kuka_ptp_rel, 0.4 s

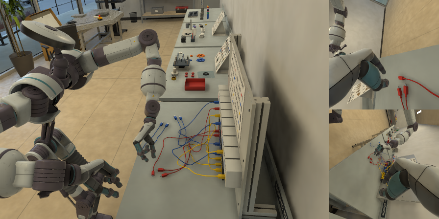R joints 92 107 -71 109 143 -54 -116, 535 -565 1142, 64 4 -76, 1 100 6, 8, tips 21 38 153, 23 79 155, 8 54 93. L joints 129 21 -130 113 16 7 19, 564 -176 953, 43 -48 -76, 69 72 -6, 9, tips 21 -38 153, 24 -79 155, 9 -55 93. Torso joints 483. Base. Camera 837 -1181 1830, -15 85 -50, 99 14 -6

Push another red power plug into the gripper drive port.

R: PTP_REL {A1 0.05, A2 0.08, A3 0.11, A4 0.10, A5 -0.01, A6 -0.02, A7 0.09}
R: GRIP(8.6)
L: PTP_REL {A1 -0.50, A2 -6.73, A3 -2.59, A4 -13.00, A5 -7.82, A6 25.15, A7 -3.33}
L: GRIP(9.2)
